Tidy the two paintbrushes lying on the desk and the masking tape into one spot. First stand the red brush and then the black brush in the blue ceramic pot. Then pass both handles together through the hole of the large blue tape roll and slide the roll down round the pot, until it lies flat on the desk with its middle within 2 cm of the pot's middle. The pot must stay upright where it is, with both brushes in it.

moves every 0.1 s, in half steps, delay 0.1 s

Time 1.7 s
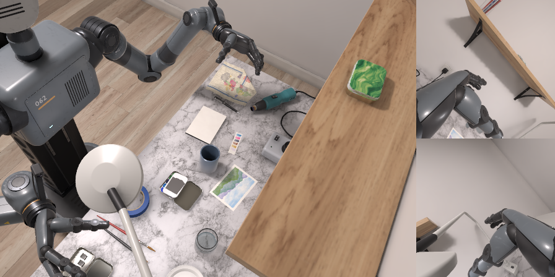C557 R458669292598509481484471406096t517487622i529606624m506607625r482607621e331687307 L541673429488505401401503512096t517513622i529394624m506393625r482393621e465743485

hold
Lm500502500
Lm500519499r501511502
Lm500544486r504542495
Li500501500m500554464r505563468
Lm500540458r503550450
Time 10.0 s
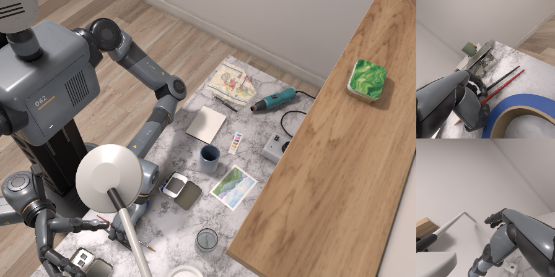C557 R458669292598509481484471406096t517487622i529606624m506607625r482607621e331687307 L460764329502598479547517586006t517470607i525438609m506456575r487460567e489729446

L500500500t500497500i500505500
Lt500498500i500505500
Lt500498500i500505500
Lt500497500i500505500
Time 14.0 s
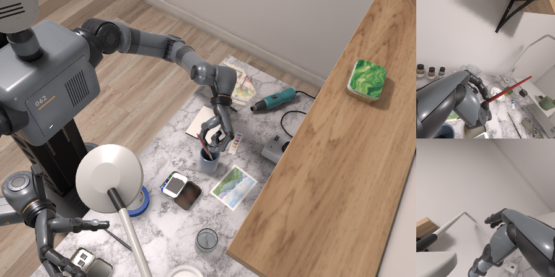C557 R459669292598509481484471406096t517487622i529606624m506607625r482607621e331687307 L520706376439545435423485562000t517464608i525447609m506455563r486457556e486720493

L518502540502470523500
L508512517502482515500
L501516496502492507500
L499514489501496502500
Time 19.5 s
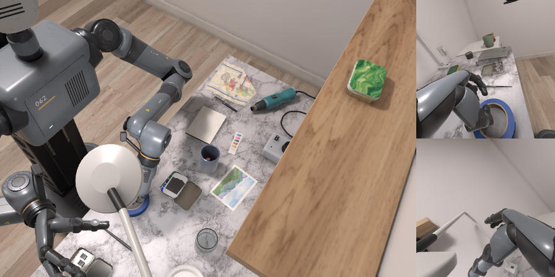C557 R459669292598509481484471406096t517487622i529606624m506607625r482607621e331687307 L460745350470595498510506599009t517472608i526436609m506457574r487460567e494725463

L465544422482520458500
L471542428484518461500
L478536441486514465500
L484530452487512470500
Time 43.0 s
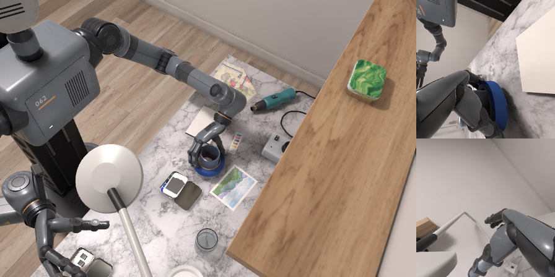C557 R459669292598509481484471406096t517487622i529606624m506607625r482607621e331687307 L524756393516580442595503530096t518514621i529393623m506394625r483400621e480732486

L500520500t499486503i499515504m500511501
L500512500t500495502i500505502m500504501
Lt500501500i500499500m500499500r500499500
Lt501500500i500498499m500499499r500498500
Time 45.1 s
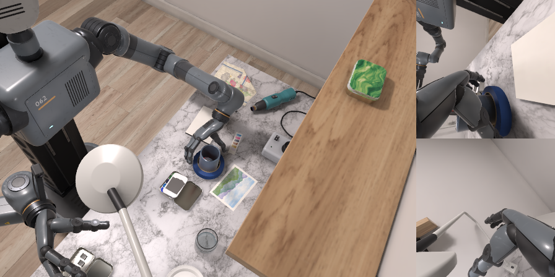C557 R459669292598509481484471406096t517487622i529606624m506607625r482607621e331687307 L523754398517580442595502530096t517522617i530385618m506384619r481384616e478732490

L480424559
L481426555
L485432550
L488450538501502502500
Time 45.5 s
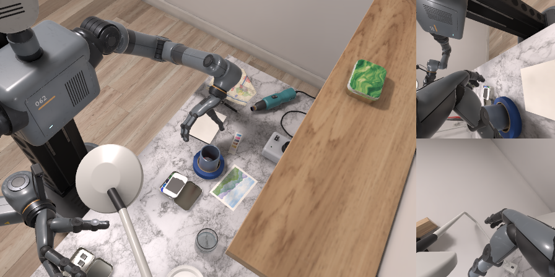C557 R459669292598509481484471406096t517487622i529606624m506607625r482607621e331687307 L519738411517579442595502531096t517522617i530385618m506384619r481384616e475728499

L491468525
L497484512
hold
hold
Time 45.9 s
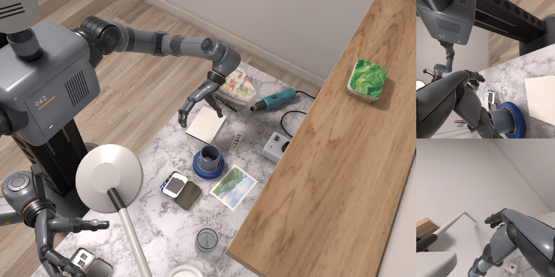C557 R458669292598509481484471406096t517487622i529606624m506607625r482607621e331687307 L517730417516580442595503530096t517522617i530385618m506384619r481384616e475725502

L500500500
hold
hold
hold
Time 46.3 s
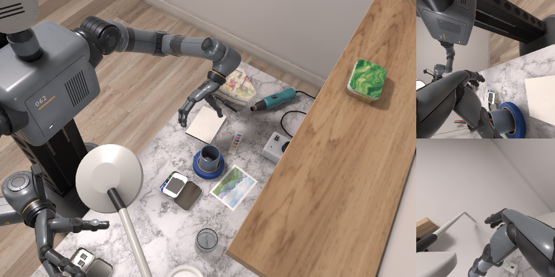C557 R458669292598509481484471406096t517487622i529606624m506607625r482607621e331687307 L517730417516580442595503530096t517522617i530385618m506384619r481384616e475725502

hold
hold
hold
hold
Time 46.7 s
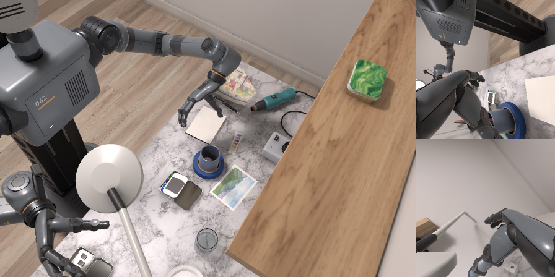C557 R458669292598509481484471406096t517487622i529606624m506607625r482607621e331687307 L517730417516580442595503530096t517522617i530385618m506384619r481384616e475725502

done
